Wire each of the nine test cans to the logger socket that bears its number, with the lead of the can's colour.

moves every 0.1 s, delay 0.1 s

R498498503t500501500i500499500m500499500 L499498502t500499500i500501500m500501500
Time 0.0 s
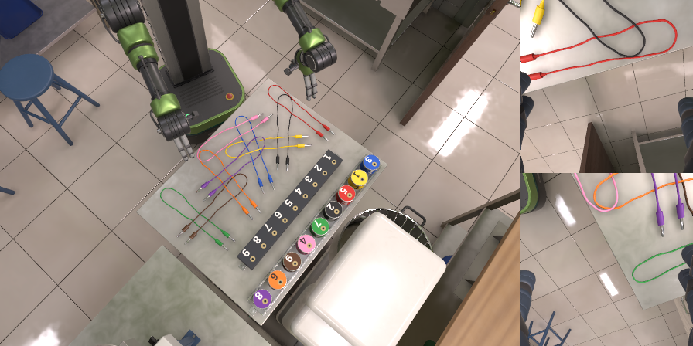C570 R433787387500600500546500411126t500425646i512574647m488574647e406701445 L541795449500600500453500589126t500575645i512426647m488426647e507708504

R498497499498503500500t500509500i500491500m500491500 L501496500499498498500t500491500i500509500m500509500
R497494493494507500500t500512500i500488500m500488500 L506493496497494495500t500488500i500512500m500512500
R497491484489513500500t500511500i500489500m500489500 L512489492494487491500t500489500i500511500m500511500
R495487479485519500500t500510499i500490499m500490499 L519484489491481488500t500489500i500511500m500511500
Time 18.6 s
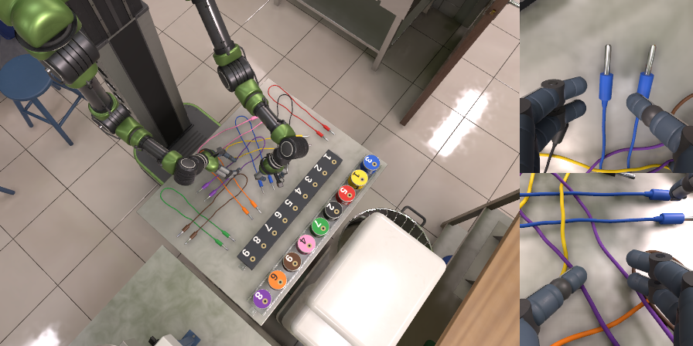C570 R477836381577564506524480405035t500474645i512526647m488526647e369794413 L512831368500600500404500471035t500527645i512475647m488475647e480776444

L501518500i500505500m500505500
Rt500498501 L501516501t500495500i500505500m500505500
L500511501t500495500i500505500m500505500
L500507501i500505500m500505500
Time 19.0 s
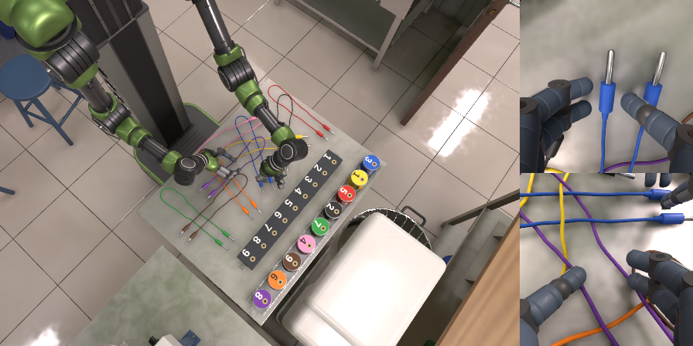C570 R477837381577564506523480405036t500473645i512526647m488526647e369794413 L512837368500600500405500469023t500521645i512480647m488480647e480776444

Lt500495500i500505500m500505500
Rt500498501 Lt500495500i500505500m500505500
Li500505500m500505500
Lt500495500i500505500m500505500
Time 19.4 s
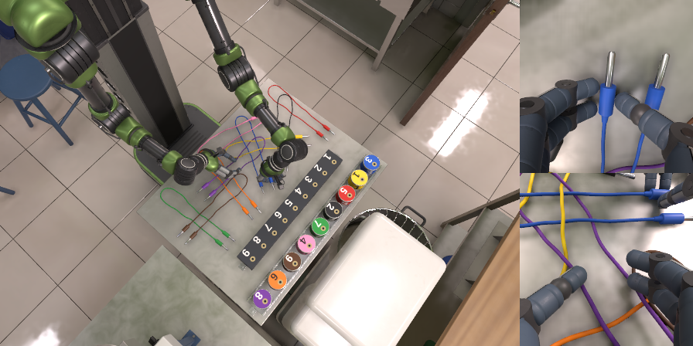C570 R477836381577564506523480405035t500474645i512526647m488526647e369794413 L513837367500600500405500469013t500516645i512486647m488486647e480776444

Rt500497501 Lt500501500i500501500m500502500
Lt500491496i500507497m500507497
L499502501t500482491i500514494m500513494
Lt500475487i500519491m500518491
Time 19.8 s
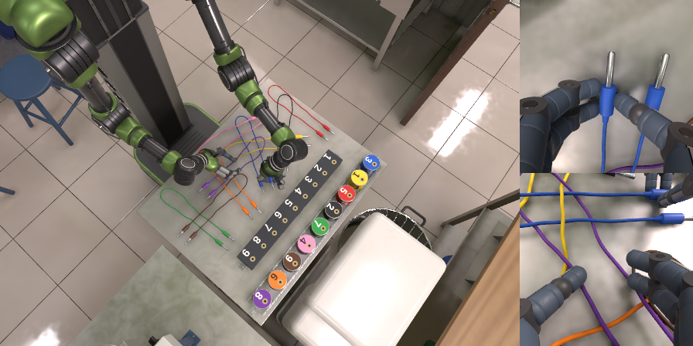C570 R477836381577564506524480405035t500473646i512526647m488526647e369794412 L513837367500600500405500469009t500514645i512488646m488488646e481776444

Lt500477488
Lm500518492
Rt500497501
Lt500479489
hold
Rt500496500
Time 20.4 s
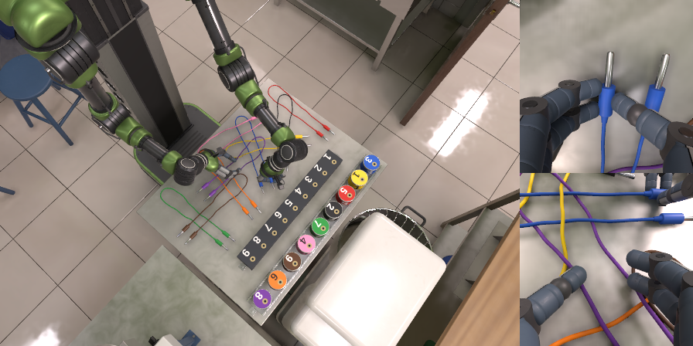C570 R477836381577564506524480405036t500473646i512526647m488526647e369794413 L513837367500600500405500469007t500512644i512488646m488488646e480776444

hold
hold
L500496501498499499500
Rt500497501 L501491503496499498500
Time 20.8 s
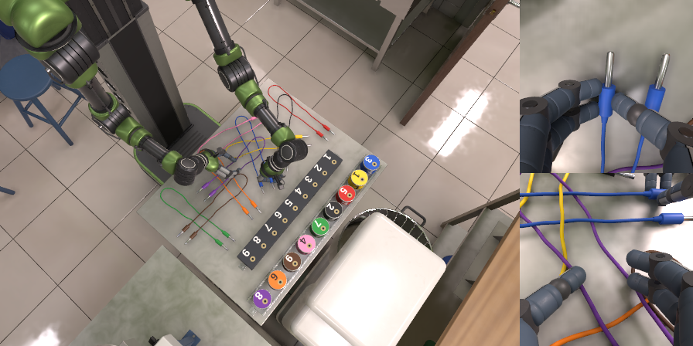C570 R477836381577564506523480405036t500473645i512526647m488526647e369794412 L513837367500600500405500468007t500512644i512488646m488488646e480776444

L503480505491497496500
L504469508486496494500
L505457512481494492500
L506447516479493490500
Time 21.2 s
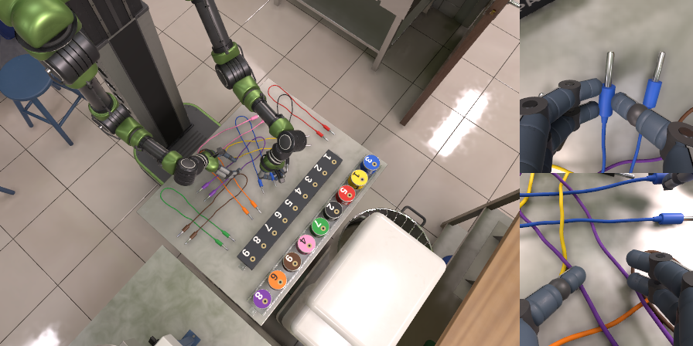C570 R477836381577564506523480405036t500473645i512526647m488526647e369794413 L514830369505599488406501465007t500512644i512488646m488488646e478780450

L507440520478492489500
Rt500497502 L506437522479491489500
L506436524480491488500
L506436524481491488500
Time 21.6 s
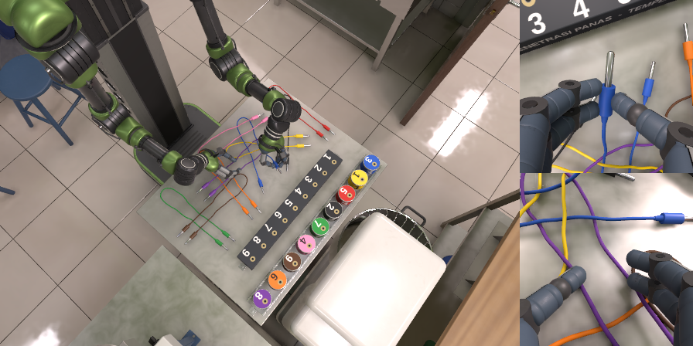C570 R477836381577564506524480405036t500473645i512526647m488526647e369794413 L517810375520592465410502456007t500512644i512488646m488488646e471788463

R499504501 L506437524481491488500
L506437524481491489500
L506437524481491489500
Rt500496500 L506436522481491489500
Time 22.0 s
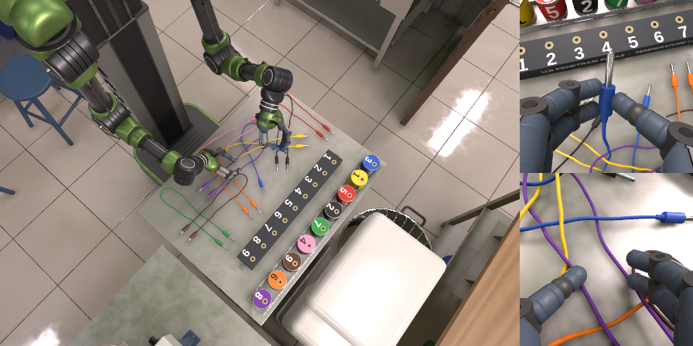C570 R477836381577563506524480405035t500474646i512526647m488526647e369794413 L519788382536578449416503446007t500512644i512488646m488488646e465791473

L507436520482492489500
L508436517484492489500
Rt500495501 L511435513486493490500
L512433508488494491500t500480490i500519491m500519491
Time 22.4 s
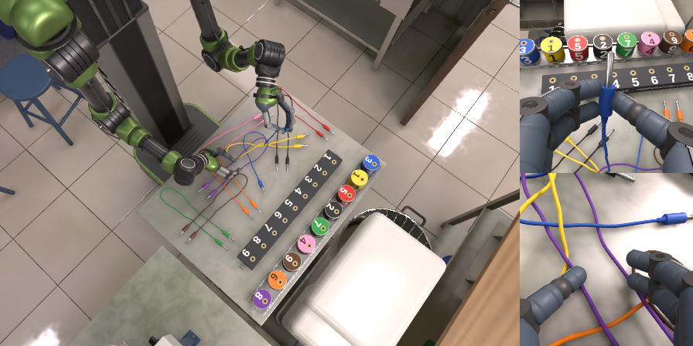C570 R477836381577563506524480405036t500473645i512526647m488526647e369794412 L522769388548563439421501438007t500512644i512488646m488488646e463792477

L514432504490494491500
L514432501492494492500
L515433500493495492500
L515432500493495493500
